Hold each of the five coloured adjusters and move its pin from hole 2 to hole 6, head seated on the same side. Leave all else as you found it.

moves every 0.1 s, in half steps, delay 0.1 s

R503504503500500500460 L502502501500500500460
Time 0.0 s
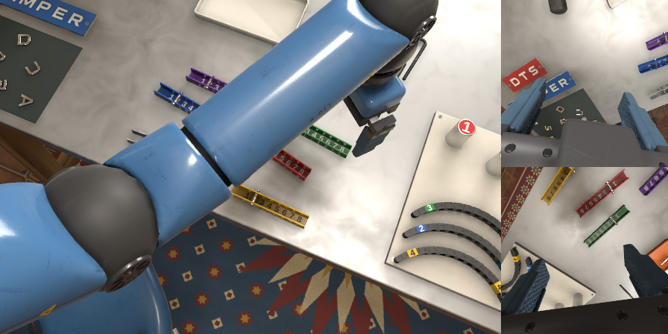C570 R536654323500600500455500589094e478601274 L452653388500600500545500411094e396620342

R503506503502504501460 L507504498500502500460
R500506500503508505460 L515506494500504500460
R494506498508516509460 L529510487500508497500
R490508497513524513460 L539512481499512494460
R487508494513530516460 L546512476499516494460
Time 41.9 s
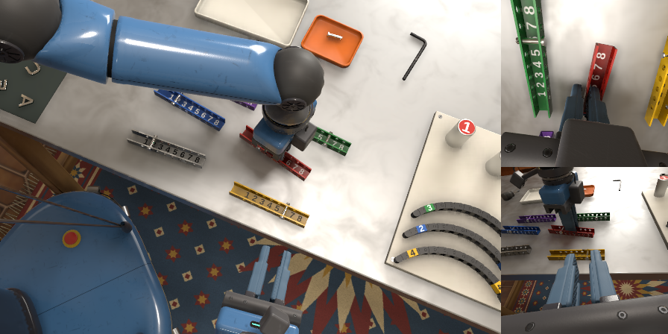C570 R515673281523540589597497476018e426636238 L518698329500600500442500419003e446614332

hold
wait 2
R498506512499502502500 L507498501
R492508525499504502500 L506486499
R479512550502508501500 L504476498496498502500
R467514577502512501500 L500472497491494505500
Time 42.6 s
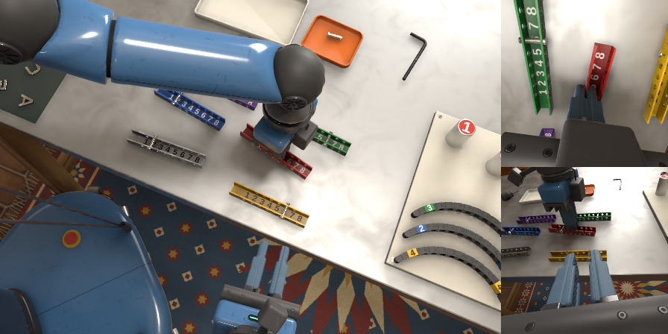C570 R514673283524541588597498475018e424636238 L518696328500600500442500419002e445615332

R460518592500514503500 L495476493484490510500
R458518595500514503500 L491486490479488513500
R462520593502514501500 L491490490474488515500
R471518585500512500500 L492490488473488514500
R485520568500508500500 L493488489473486514500
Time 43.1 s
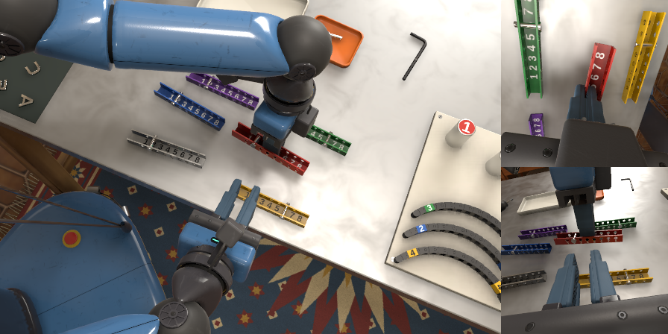C570 R504677307534541585593499463018e416635230 L515689326491598484450482415002e445614335

R501520552502504501500 L492490488476486514500
R507518535502502501500 L495494491481490510500
R509512520 L499498494488494508500
R505508509 L503502500493498505500
hold
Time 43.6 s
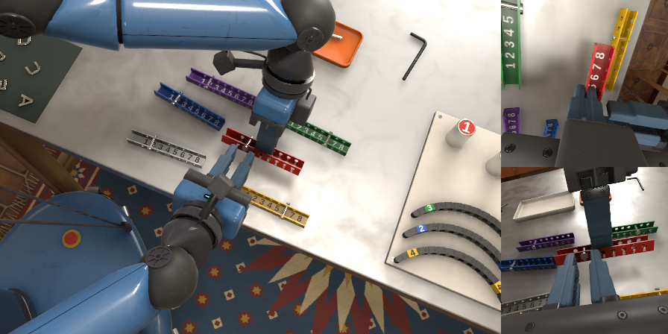C570 R503681320537541584591500459018e421635228 L512685323484592464462461416002e447613339

hold
hold
R505504509
R506506515
R506506515
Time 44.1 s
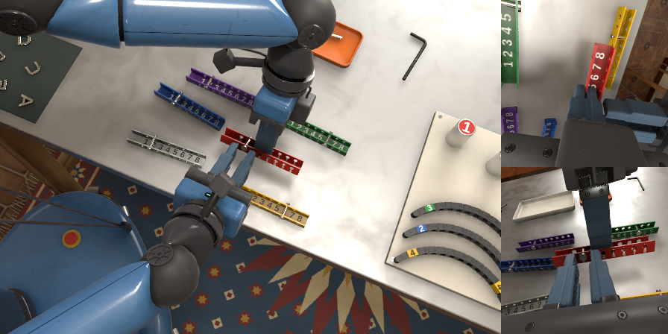C570 R504681321537541584591500459018e422636229 L512685323483591463462460417002e447612339

R504508511
hold
hold
R503506503500500500482
hold
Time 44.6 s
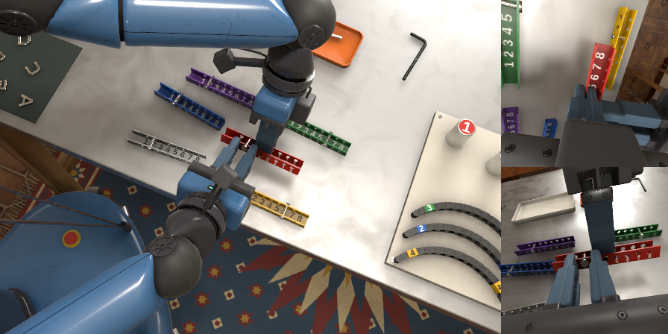C570 R504681323537540584591500459018e424636229 L512685323484592463462460417002e447612339

hold
hold
hold
hold
R502504501
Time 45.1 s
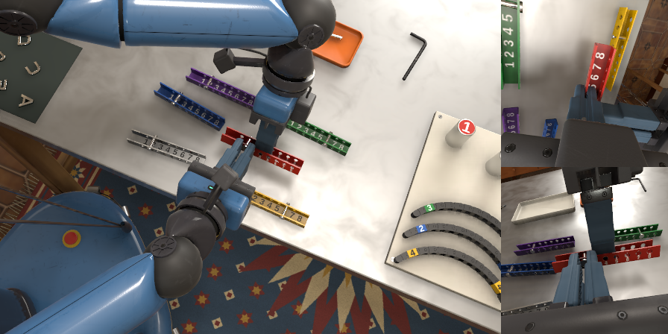C570 R504681323537540584591500459009e424636229 L512685323484592463462460417002e447612339

R498502496
R496498489
R494494482
R491492477
R491492477
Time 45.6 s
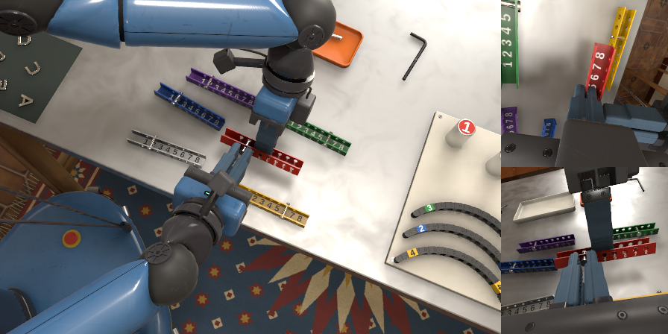C570 R503680320537541583591500459009e422635228 L512685323483591463463459417002e447612339

R494494482
R503498487
R513500487
R527502486
R541502485
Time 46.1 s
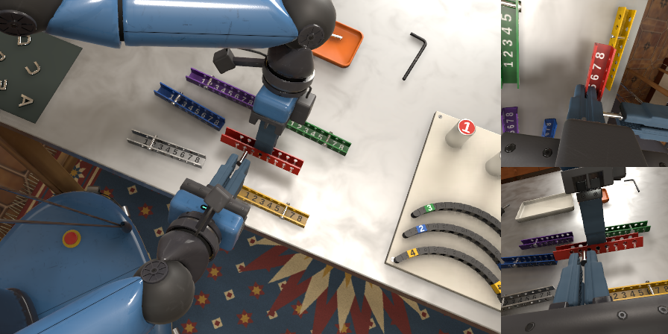C570 R503678315537540584591500459009e418635227 L512685323484592463462460417002e447612339

R545504483
R543506486
R531508494
R519506503
R509506505
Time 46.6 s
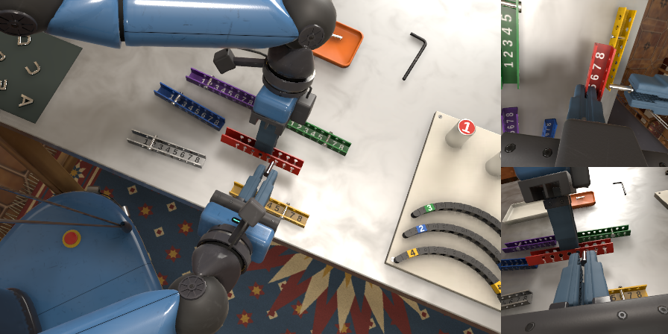C570 R513678312537540584591500460008e423636232 L512685323483592463462460417002e447612339

R505506504
hold
R503504503
hold
hold
